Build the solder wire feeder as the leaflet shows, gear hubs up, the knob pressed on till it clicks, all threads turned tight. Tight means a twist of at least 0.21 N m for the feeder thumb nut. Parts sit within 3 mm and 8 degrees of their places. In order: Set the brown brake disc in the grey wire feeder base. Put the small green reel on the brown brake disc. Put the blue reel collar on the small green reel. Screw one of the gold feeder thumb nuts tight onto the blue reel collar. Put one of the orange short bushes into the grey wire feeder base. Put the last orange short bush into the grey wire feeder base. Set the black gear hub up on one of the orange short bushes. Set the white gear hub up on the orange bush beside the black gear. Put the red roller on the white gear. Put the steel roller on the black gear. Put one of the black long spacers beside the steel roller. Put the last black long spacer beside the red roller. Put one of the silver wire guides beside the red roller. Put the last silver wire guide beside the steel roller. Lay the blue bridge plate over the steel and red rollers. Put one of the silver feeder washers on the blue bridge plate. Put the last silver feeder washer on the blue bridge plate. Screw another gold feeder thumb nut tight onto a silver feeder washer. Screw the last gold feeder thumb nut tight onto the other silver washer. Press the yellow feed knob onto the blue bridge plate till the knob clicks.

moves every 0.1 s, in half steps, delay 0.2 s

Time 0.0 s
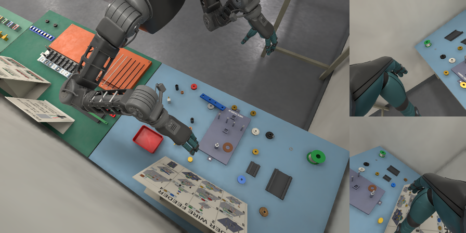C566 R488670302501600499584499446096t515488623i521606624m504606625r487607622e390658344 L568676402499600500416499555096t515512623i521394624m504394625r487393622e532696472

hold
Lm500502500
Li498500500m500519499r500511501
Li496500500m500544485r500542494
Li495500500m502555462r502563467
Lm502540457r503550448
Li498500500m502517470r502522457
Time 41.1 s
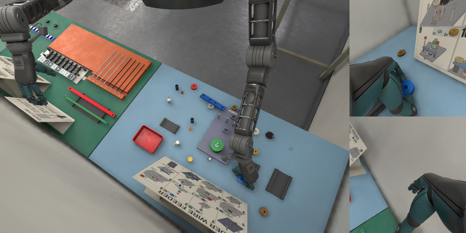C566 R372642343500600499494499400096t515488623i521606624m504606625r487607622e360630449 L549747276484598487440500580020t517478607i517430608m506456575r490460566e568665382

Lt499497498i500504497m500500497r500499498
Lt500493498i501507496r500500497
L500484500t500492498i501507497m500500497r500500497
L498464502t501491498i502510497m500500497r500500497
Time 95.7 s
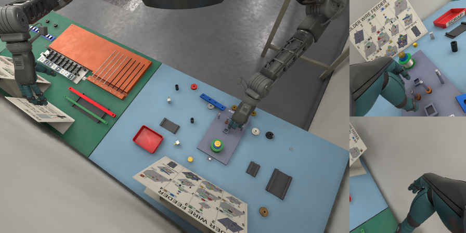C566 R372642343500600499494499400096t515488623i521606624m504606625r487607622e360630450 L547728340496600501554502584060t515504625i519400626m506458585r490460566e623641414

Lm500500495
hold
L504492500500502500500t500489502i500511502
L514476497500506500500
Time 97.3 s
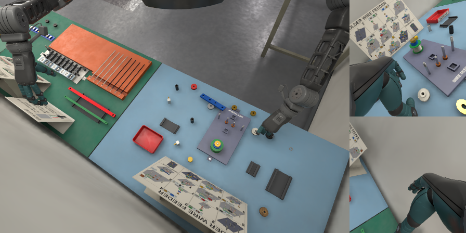C566 R372642343500600499494499400096t515488623i521606624m504606625r487607622e360630450 L581728328494600507577500564029t516484608i516422608m506457575r490460566e629628406

L526552491502514500500t500500499i500499500m501500500r500500501
L514544495502510500500t500501500i500498500m500500501r500500501
L508536496500508500500
L502522500t500501500
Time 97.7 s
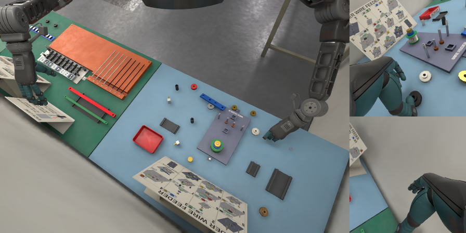C566 R372642343500600499494499400096t515488623i521606624m504606625r487607622e360630449 L588738326494599509583500556027t516482607i516424608m507457573r490460565e623638402

L500510500
hold
hold
hold
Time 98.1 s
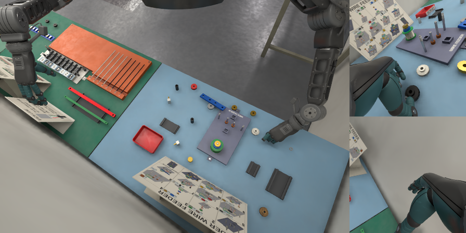C566 R372642343500600499494499400096t515488623i521606624m504606625r487607622e360630449 L589742326494599509585500553029t516483607i516422608m506457574r490460566e621640402

hold
L504504502
L504508502
L502512502
L500512502
L500514500
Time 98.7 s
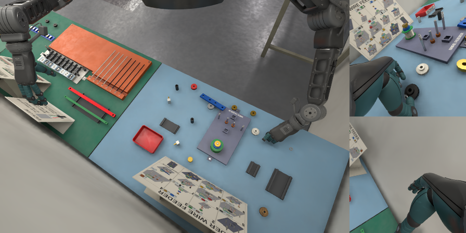C566 R372642343500600499494499400096t515488623i521606624m504606625r487607622e360630449 L590743326494599509585500553029t516483607i516422608m506457574r490460566e620641402

L500512500502500500500
L500512500
L502512500
L500512500
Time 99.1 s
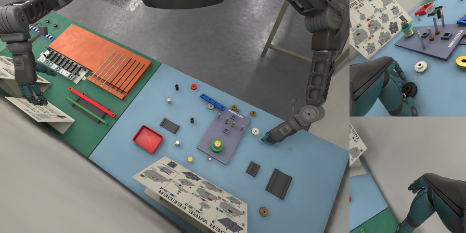C566 R372642343500600499494499400096t515488623i521606624m504606625r487607622e360630450 L590746326494599509585500553029t516483607i516422608m506457574r490460566e619642401

L498512500
L500510500
L500500500
hold
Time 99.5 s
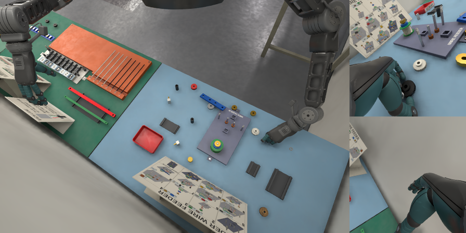C566 R372642343500600499494499400096t515488623i521606624m504606625r487607622e360630449 L590747326494599509585500553029t517483607i516422608m506457574r490460566e618644401

Lt499501500
hold
hold
hold
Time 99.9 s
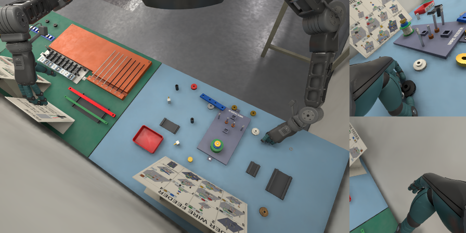C566 R372642343500600499494499400096t515488623i521606624m504606625r487607622e360630450 L589747326494599509585500553029t516483607i516422608m506457574r490460566e618643401

Lt500495500i500505500
hold
Li500505500
Lt501497500i501505500
Li501505500
Li501505500
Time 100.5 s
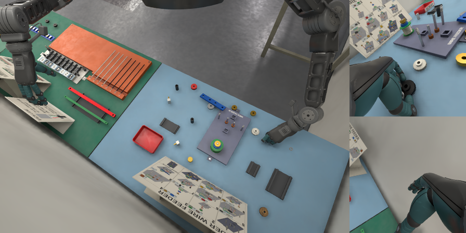C566 R372642343500600499494499400096t515488623i521606624m504606625r487607622e360630449 L590747326494599509585500553022t516479607i517428608m506457574r490460566e618644401

Lt500502500i500501500
Lt500496498i501505497m500500498r500500498
Lt500490496i501510495m500500497r500500497
Lt501487496i502512495m500500497r500500497
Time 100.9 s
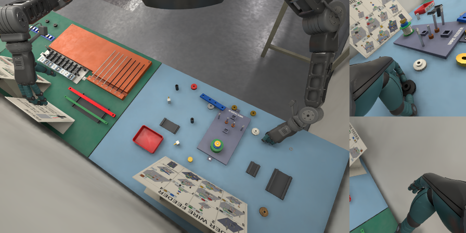C566 R372642343500600499494499400096t515488623i521606624m504606625r487607622e360630449 L590747326494599509585500553020t517479607i517431608m506457574r490460566e618644401

Lm500500497r500500497
L496498502t501486496i502514495m500500497r500500497
L492496506m500500497r500500497
L488498507i503515494m500500497r500500497
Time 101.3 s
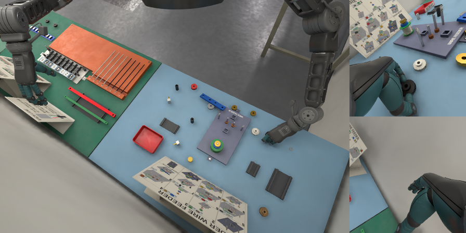C566 R372642343500600499494499400096t515488623i521606624m504606625r487607622e360630449 L589747326494599509585500553017t517476607i517432607m506456570r490460561e618643401

L488498507m500500497r500499497
L488498505
L492490506t502486494m500500497r500499498
L494468504500504500500
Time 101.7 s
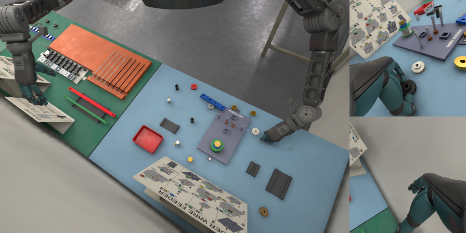C566 R372642343500600499494499400096t515488623i521606624m504606625r487607622e360630449 L587747327494599509585500553017t516477607i518432608m506456566r490459558e619643402

L492444504500510500500
L476420507500520500500m500499499r500499499
L451412516500528500500
L425422524500532500500
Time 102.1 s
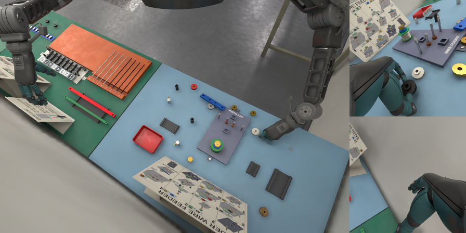C566 R372642343500600499494499400096t515488623i521606624m504606625r487607622e360630449 L585737329495599510588500548017t517476607i518432608m506456564r490458556e624637403

L406442531500532500500
L392462537502534502500e499494486
L390472537502534502500
L388484537502532500500
